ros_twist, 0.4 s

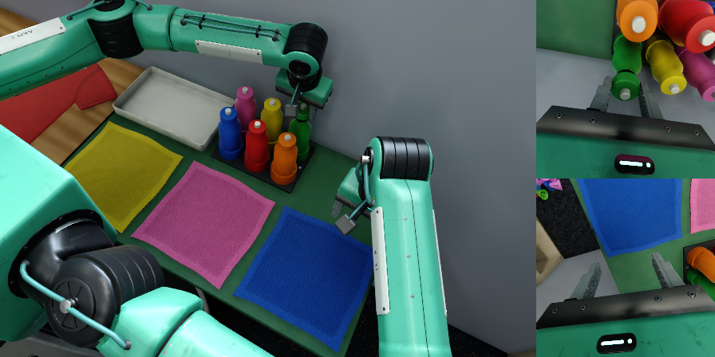R 419 -475 211, 1 2 -100, 0 100 2, 77. L 618 -238 184, 21 2 -98, -10 100 0, 39. Base. Camera 76 -476 841, 44 26 -86, 56 -83 4

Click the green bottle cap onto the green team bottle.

right_twist: {linear: {x: 0.000, y: 0.000, z: 0.000}, angular: {x: 0.00, y: 0.00, z: 0.00}}
right_gripper: {position: 0.078}
left_twist: {linear: {x: -0.001, y: 0.001, z: -0.021}, angular: {x: 0.00, y: 0.00, z: 0.00}}
left_gripper: {position: 0.030}
cmd_vel: {linear: {x: 0.000, y: 0.000}, angular: {z: 0.000}}
